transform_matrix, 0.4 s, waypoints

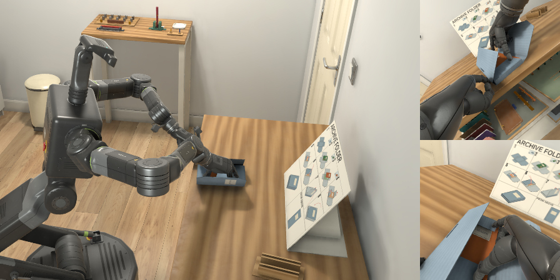R 564 -236 28, 18 30 -94, 94 -35 7, 75, tips 16 -15 120, 15 106 124, 6 44 74, -10 40 66, -21 39 60. L 485 -67 2, 9 -24 -97, -81 55 -21, 0, tips 33 -78 95, 28 -109 122, 5 -40 64, -10 -38 59, -22 -38 55. Base. Camera 10 -1590 1098, 29 80 -53, 95 -32 5
right matrix: 0.305 0.936 0.176 0.564 0.891 -0.346 0.295 -0.236 0.337 0.066 -0.939 0.028; gripper: 0.075; thumb: 0.016 -0.015 0.120; index: 0.015 0.106 0.124; middle: 0.006 0.044 0.074; ring: -0.010 0.040 0.066; little: -0.021 0.039 0.060
left matrix: -0.584 -0.807 0.086 0.485 -0.798 0.552 -0.240 -0.067 0.146 -0.209 -0.967 0.002; gripper: 0.000; thumb: 0.033 -0.078 0.095; index: 0.028 -0.109 0.122; middle: 0.005 -0.040 0.064; ring: -0.010 -0.038 0.059; little: -0.022 -0.038 0.055
base: 0.000 0.000 0.000

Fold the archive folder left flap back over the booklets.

right matrix: 0.301 0.936 0.182 0.563 0.893 -0.344 0.290 -0.236 0.334 0.075 -0.940 0.024; gripper: 0.076; thumb: 0.010 -0.016 0.120; index: 0.016 0.106 0.124; middle: 0.006 0.043 0.074
left matrix: -0.581 -0.805 0.123 0.477 -0.810 0.556 -0.186 -0.068 0.081 -0.208 -0.975 0.010; index: 0.029 -0.110 0.121; ring: -0.010 -0.037 0.060; little: -0.022 -0.037 0.055
base: 0.000 0.000 -0.001
